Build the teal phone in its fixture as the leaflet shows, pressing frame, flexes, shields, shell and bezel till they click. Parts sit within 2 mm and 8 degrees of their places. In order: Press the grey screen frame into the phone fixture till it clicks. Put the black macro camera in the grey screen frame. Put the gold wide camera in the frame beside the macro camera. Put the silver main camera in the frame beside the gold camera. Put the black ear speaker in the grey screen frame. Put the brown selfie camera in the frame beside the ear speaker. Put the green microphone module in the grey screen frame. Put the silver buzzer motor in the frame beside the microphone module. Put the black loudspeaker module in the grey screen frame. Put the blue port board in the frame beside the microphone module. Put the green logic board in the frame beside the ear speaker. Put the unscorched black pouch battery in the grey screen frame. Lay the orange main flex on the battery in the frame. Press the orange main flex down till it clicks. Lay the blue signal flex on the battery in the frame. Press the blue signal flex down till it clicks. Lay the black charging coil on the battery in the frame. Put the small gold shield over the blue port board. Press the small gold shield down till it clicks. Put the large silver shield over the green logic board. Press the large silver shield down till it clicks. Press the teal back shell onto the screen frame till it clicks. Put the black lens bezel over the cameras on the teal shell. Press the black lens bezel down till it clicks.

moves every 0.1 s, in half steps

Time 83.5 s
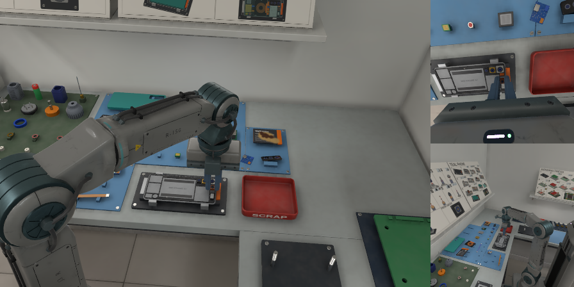C542 R503661388500600500600500494009e441595325

R502508500
R500510500
R498510500
R500506500
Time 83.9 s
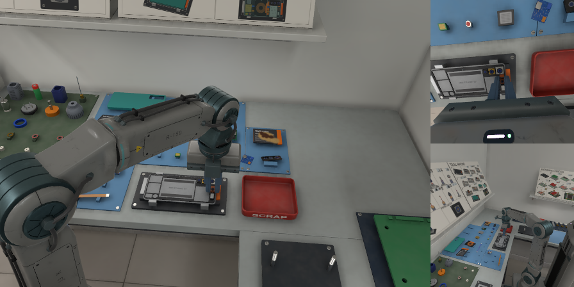C542 R503663388500600500600500494009e441595325

R500504500
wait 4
R502502498
hold
R500502498
R498502498
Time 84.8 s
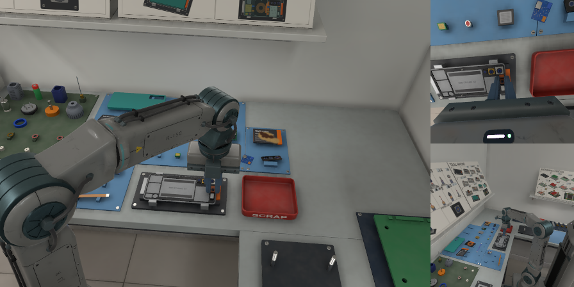C542 R503663387500600500600500494009e441595325

R496502501
R497502505
R501502504
R505502503
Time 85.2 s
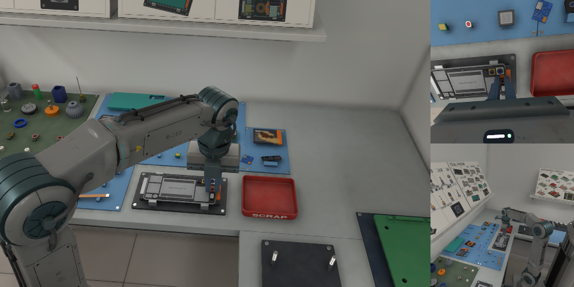C542 R503663388500600500600500494009e441595325

R504502499
R502502500
R500502498
hold
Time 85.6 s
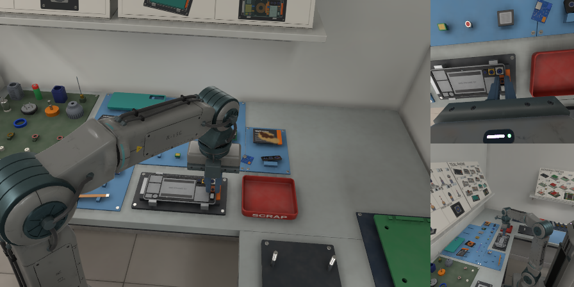C542 R503663388500600500600500494009e441595325

hold
hold
R500502500500500500510
R500502500500500500505
hold
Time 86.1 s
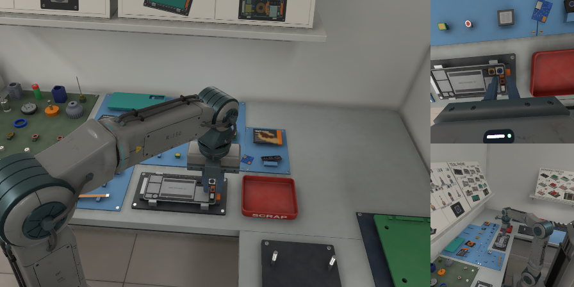C542 R503663388500600500600500494016e441595325

hold
hold
hold
R500494500
R500486500
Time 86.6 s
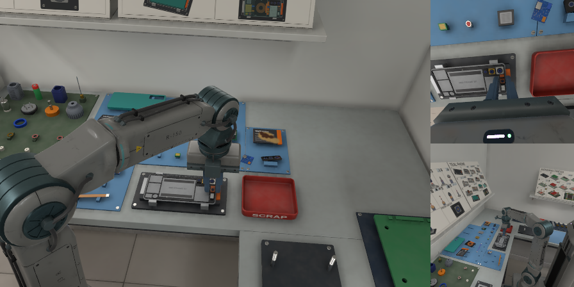C542 R503662388500600500600500494014e441595325

R497482505
R492484512500500500513
R483484524
R471484537
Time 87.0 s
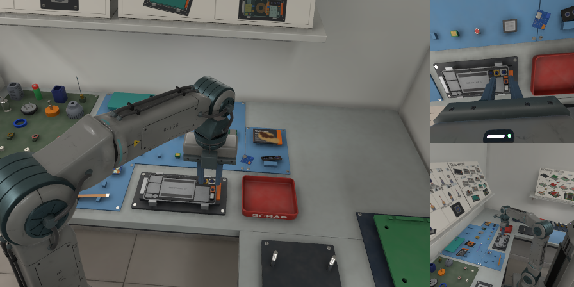C542 R500658391500600500600500494027e441595325

R460486552
R453490564
R448496571
R446504571
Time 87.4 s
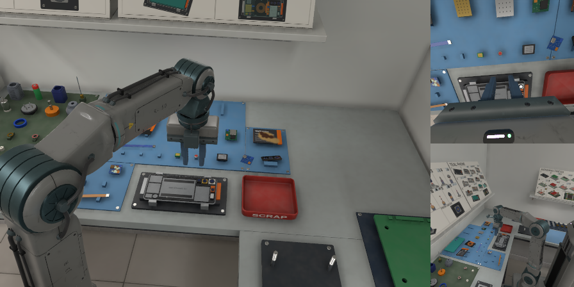C542 R490657405500600500600500494027e442595330

R451510564
R457514555
R468516542
R478516530
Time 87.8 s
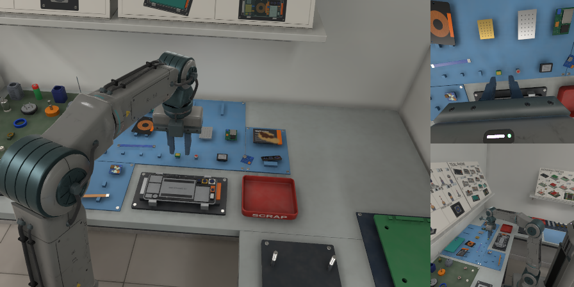C542 R481660416500600500600500494027e443596336

R487512517
R494510510
hold
hold
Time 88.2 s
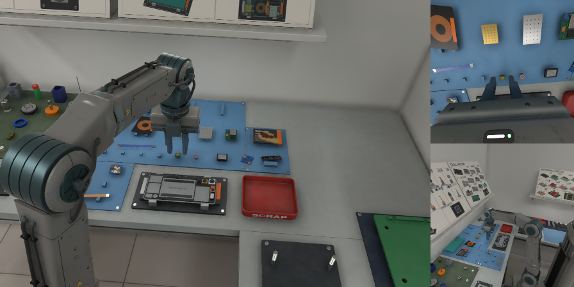C542 R480662418500600500600500494027e443596338

hold
R500506500500498500493
R498512500500496500500
R498512500
R500510500
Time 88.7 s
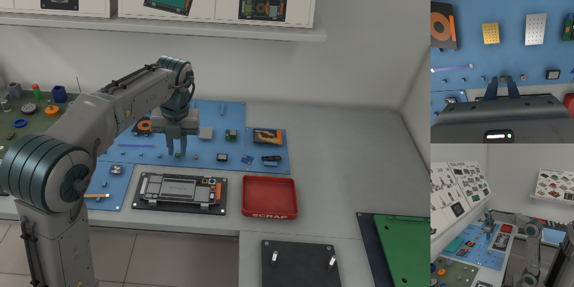C542 R480663418500600500600500496020e443596338

R502508500
R500506500
R500502500
hold
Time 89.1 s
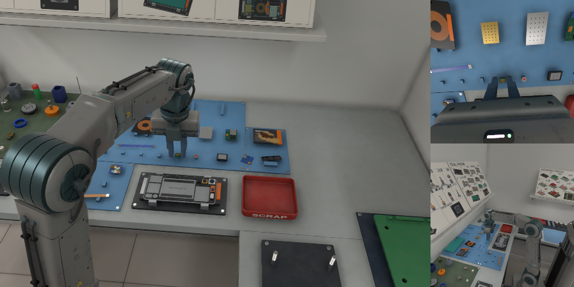C542 R480665418500600500600500496020e443596338

R500500500500500500495
hold
hold
hold
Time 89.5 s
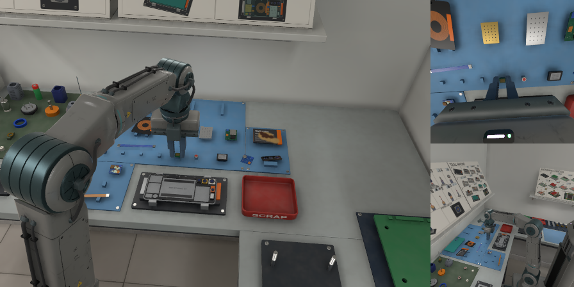C542 R480665418500600500600500496015e443596338

R500500500500500500495
hold
hold
hold
R500488500500500500497
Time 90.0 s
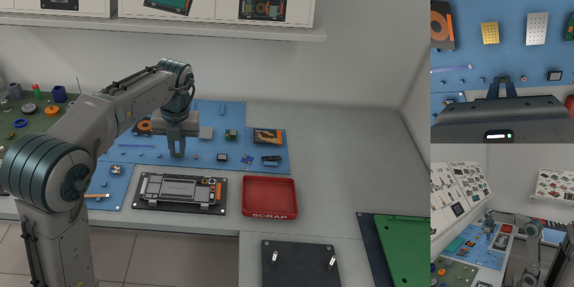C542 R480665418500600500600500496013e443596338

R500478498500500500497
R499476494500500500497
R495482487500500500506
R490482474
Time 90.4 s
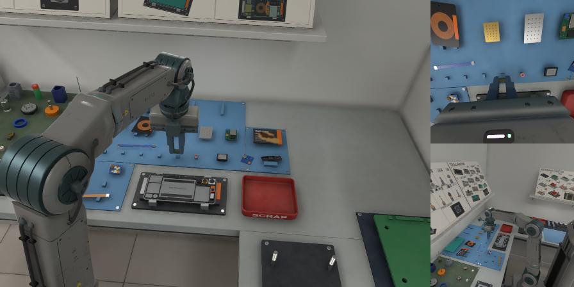C542 R479660416500600500600500496013e443596336

R482480457
R476480438
R471484425500502500500
R468490419
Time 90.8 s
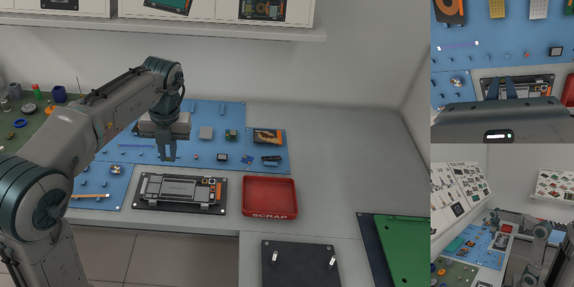C542 R474656404500600501600500495013e438595323

R468498419
R471506425498502500500
R475510434
R481512451e476508456
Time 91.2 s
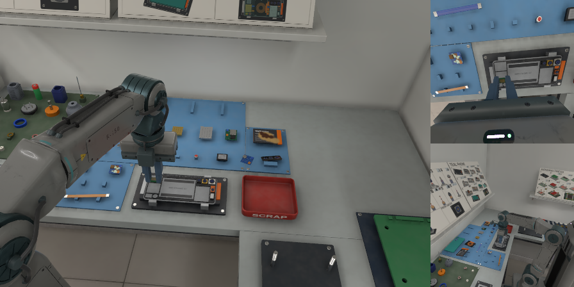C542 R468657388500600500600500494013e433596307

R486512466
R492512481
R496510491
R499506496
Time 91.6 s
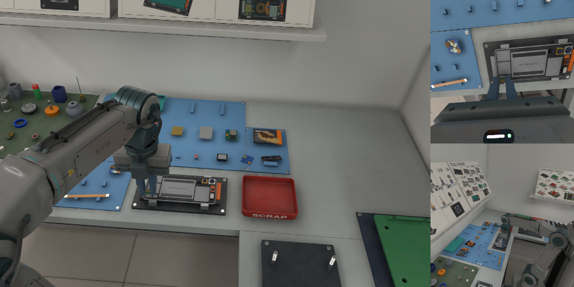C542 R466660383500600500600500494013e430597302

hold
hold
hold
R500502500
R500506500
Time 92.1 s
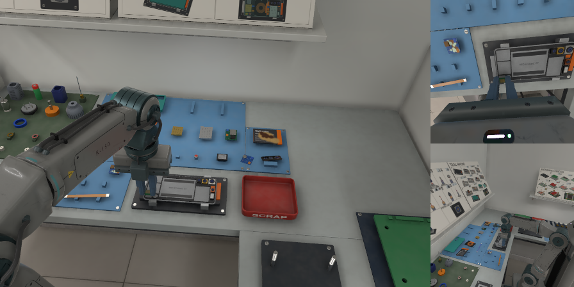C542 R466660383500600500600500494013e430597302

R500510500
R500510500
R500508500
R500506500
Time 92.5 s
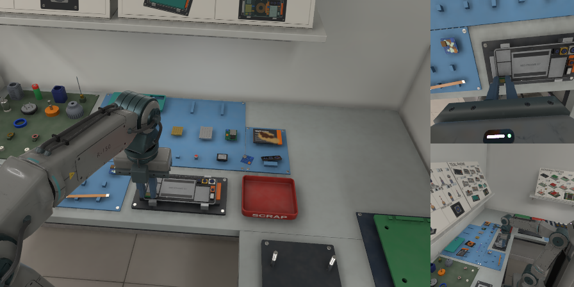C542 R466662382500600500600500494013e430597302

hold
hold
R500504500
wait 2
R502502500
R503502497
R502504498
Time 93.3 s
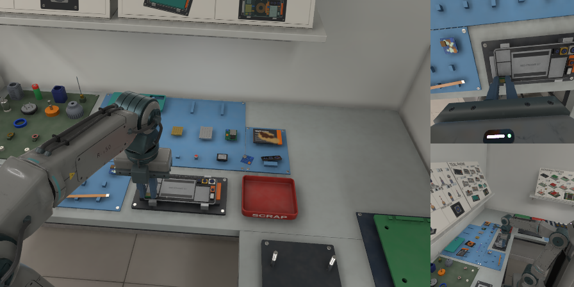C542 R466662382500600500600500494013e430597302

R498504498
R497504503
R497504505
R501504504
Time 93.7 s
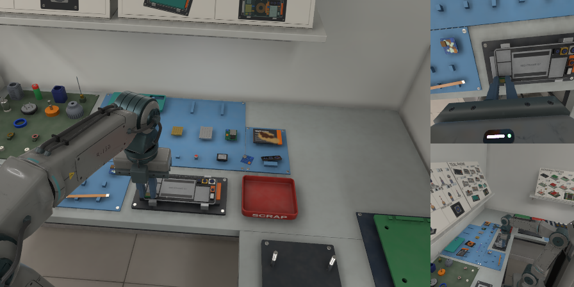C542 R466662383500600500600500494013e430597302

R505502503
R502502500
R500500498
hold
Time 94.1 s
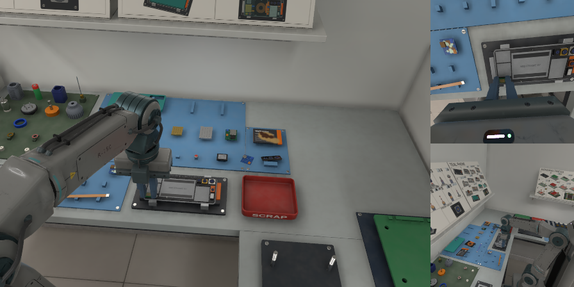C542 R466663383500600500600500494013e430597302

hold
hold
R500500500500500500510
R500500500500500500505
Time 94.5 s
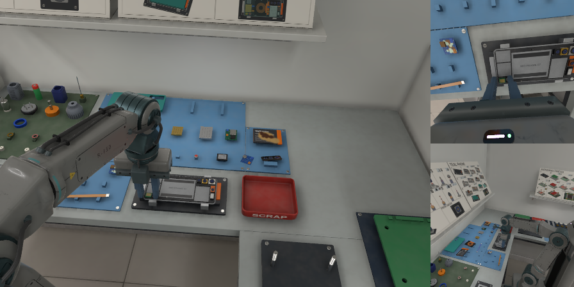C542 R466663383500600500600500494023e430597302

hold
hold
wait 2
R500494500
R500486500
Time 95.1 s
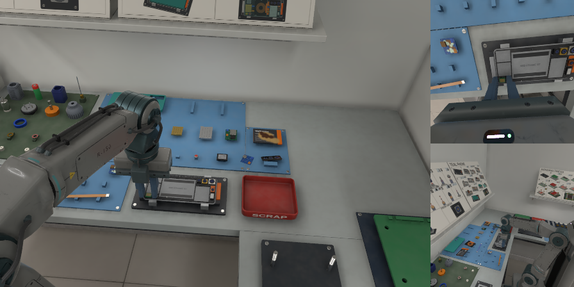C542 R466662383500600500600500494018e430597302

R503482503500492500500
R508484510500482500506
R517484521500466500500
R526484533500450500500
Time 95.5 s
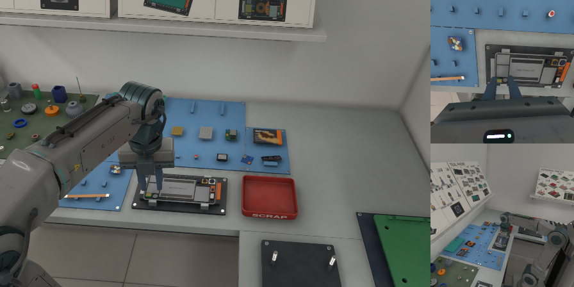C542 R469658386500600500599500513024e432596304

R537486547500438500500
R544488558500430500500
R549492565500428500500
R552496566500428500500
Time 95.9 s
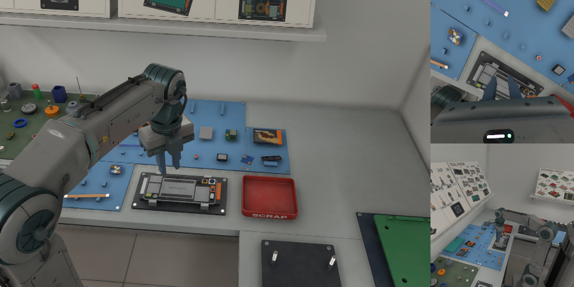C542 R478656399500600500580500560024e438595318

R552504566500428498500
R551510564502426498500
R546514557502426500500
R539516549502430500500
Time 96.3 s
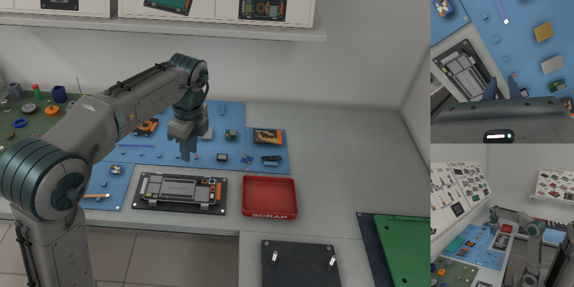C542 R489658412500600500537500593024e443596335

R529516537500440500500
R520516526500452500500
R512514516502470500500
R506510507502486500500
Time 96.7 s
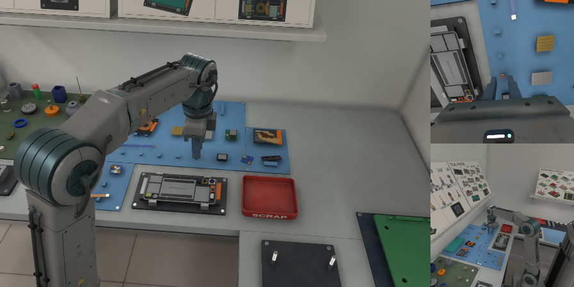C542 R493661417500600500508500600024e445597342

R500506502
hold
R500500500
hold
R500500500500500500493
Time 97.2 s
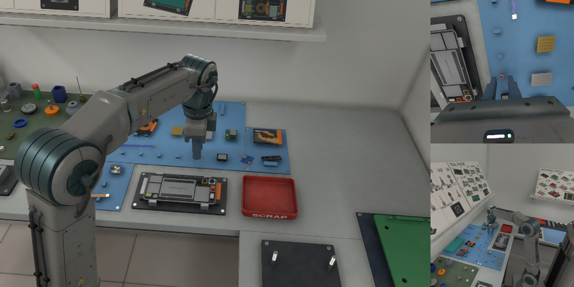C542 R493662417500600500507500600024e446597342

R500504500
R500510500
R500512500
R500510500
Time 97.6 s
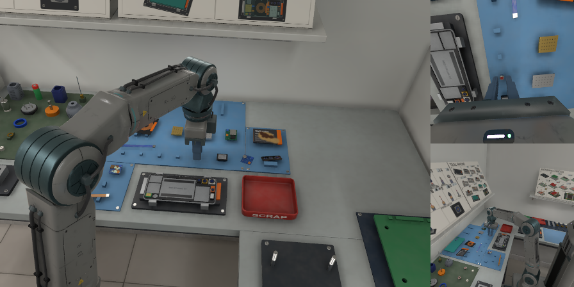C542 R493664417500600500507500600017e446597342

R500508500
hold
R500502500
R500500500500500500495
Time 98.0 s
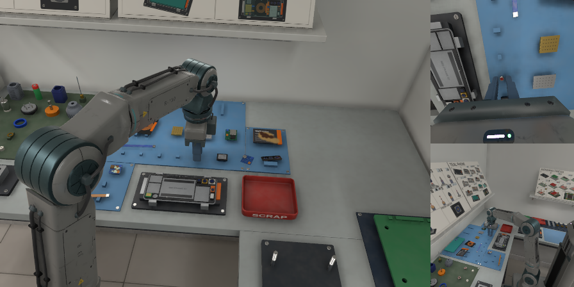C542 R493665417500600500507500600017e446597342

hold
hold
hold
R500500500500500500496
hold
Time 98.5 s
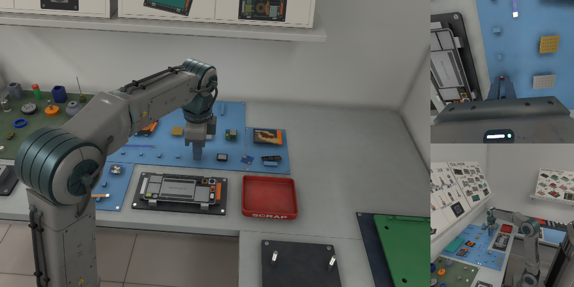C542 R493665417500600500507500600010e446597342

hold
hold
R500490500
R500478498
R496476493
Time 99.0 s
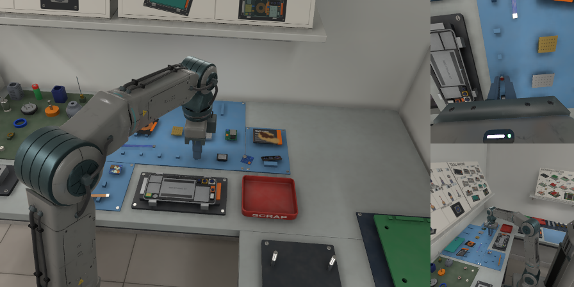C542 R493662417500600500507500600010e446597342

R493480487
R482480473
R472478457
R462480439
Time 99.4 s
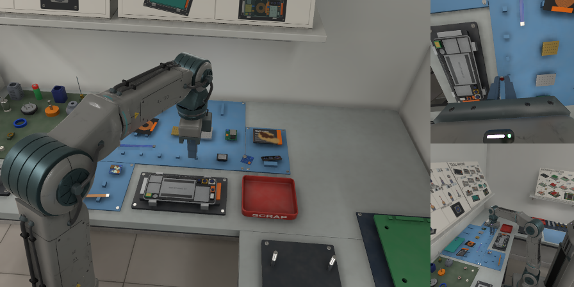C542 R489658411500600500507500600010e443596335

R453484426
R447490420
R447498420
R453506426
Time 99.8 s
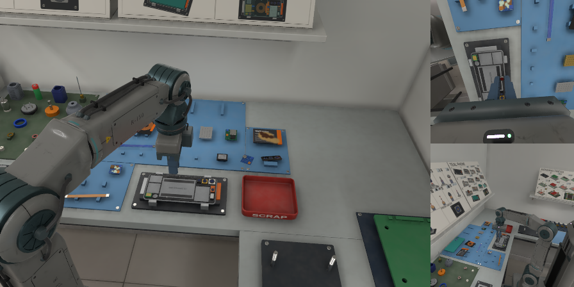C542 R480656397501600501507499600010e437595316

R459510437
R471514453
R478514466
R487512480
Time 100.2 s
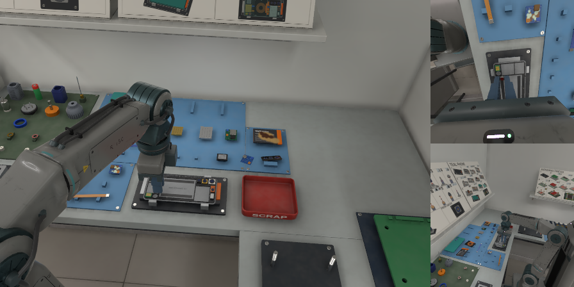C542 R471658384500600500507500600010e434597303

R494510491
hold
R500502498
hold
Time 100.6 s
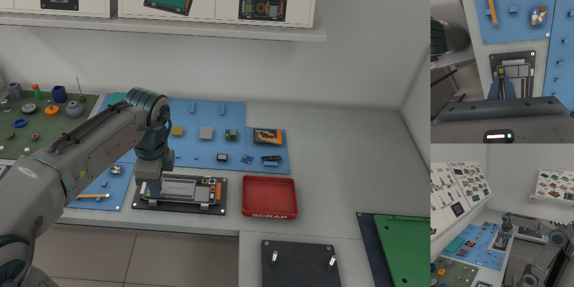C542 R471660382500600500507500600010e433597302

R500500500
hold
R500502500
R500506500
R500510500
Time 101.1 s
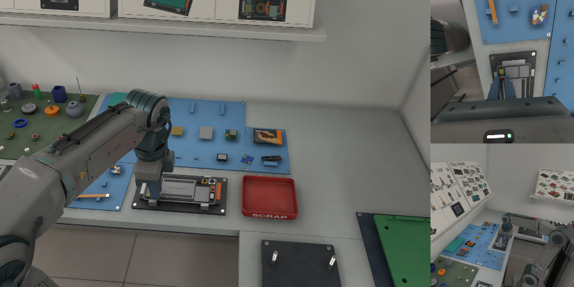C542 R471660382500600500507500600010e433597302

R500510500
R500508500
R500506500
R500506500
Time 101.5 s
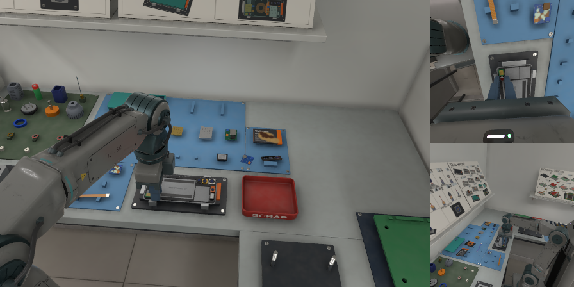C542 R471662382500600500507500600010e434597302

hold
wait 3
R500502500500500500506
hold
hold
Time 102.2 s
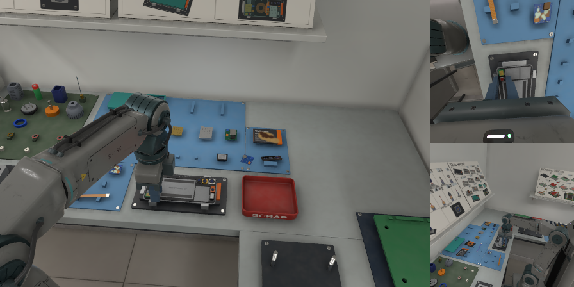C542 R471663382500600500507500600016e434597302

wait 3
R500494500
R500486500
R505482505
R512482510500500500504
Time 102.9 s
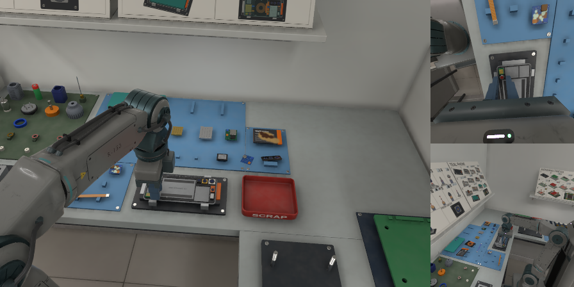C542 R471660382500600500507500600016e434597302

R523482521
R536482533500500500506
R552482548
R564484556500500500504
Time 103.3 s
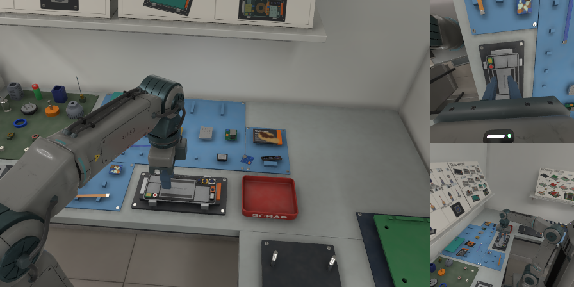C542 R479656389500600500507500600023e436595312

R572492564
R576498567500500498504
R574504567
R572510564500500500504
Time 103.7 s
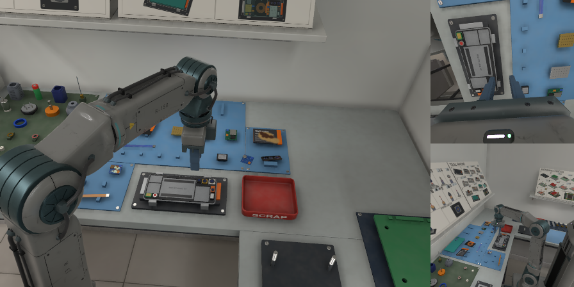C542 R494655404500600499507501600031e443595332

R564516557
R556520549
R541518536
R528518526
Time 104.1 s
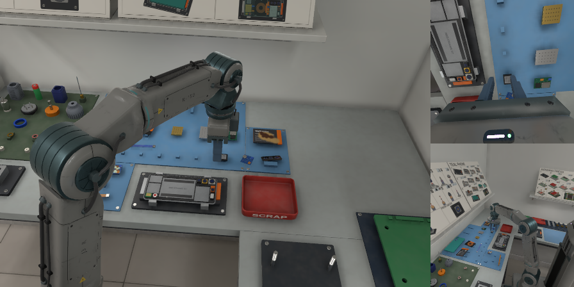C542 R505659413500600499507501600036e449599347

R516514515
R508512508
hold
hold
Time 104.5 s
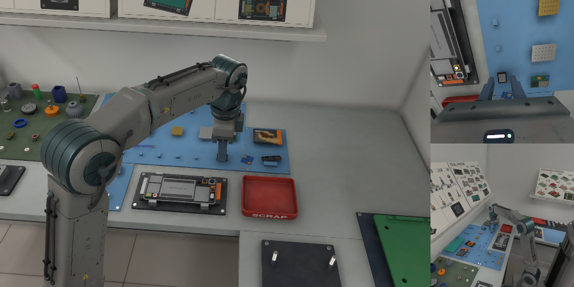C542 R509662417500600499507501600036e451600350

hold
R500500500
hold
R500502500500500500494
R500508500
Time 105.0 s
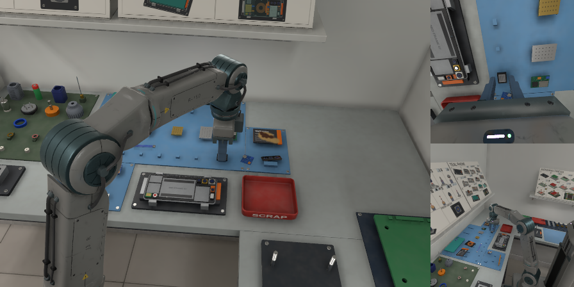C542 R509662417500600500507500600029e451600350

R500512500
R500512500
R500508500
R500504500
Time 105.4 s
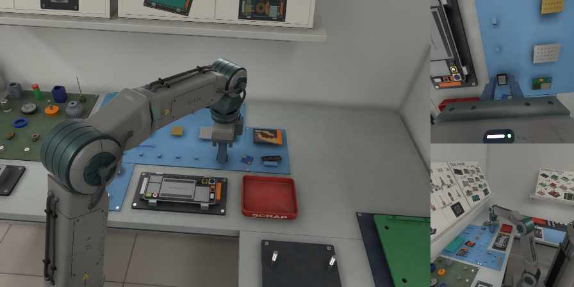C542 R509664417500600500507500600030e451600350

R500502500
hold
R500502500500500500494
hold
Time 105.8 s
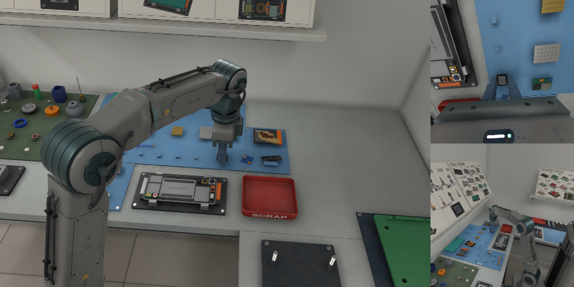C542 R509665417500600500507500600023e451600350

hold
hold
R500500500500500500494
hold
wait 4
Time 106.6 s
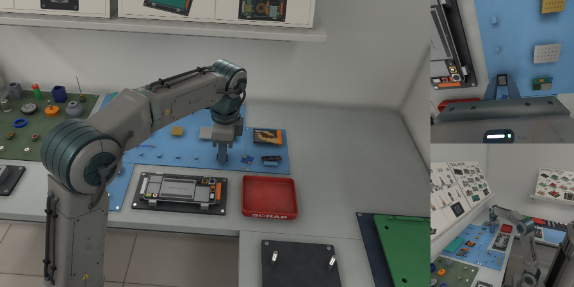C542 R509665417500600500507500600021e451600350

R500488498
R500478498
R493476495
R486480493
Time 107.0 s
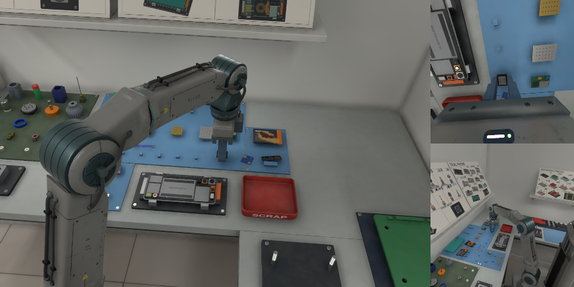C542 R508661416500600500507500600021e450600349

R468478485
R451476474
R431478464
R416482455500500500500
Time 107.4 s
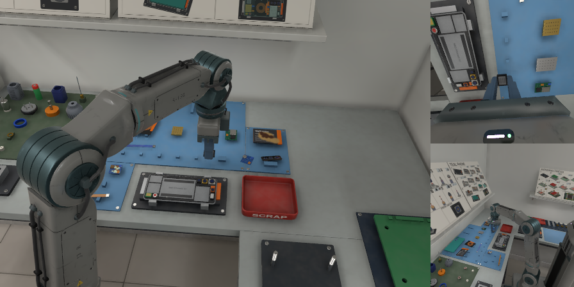C542 R498657411500600500507500600021e445597340

R405490451
R405498449
R414506456
R428512461
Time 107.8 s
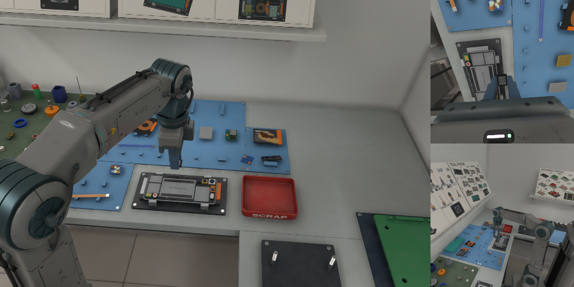C542 R478656400501600500506500600021e439595321

R444516471
R461516480
R477514489
R489512494
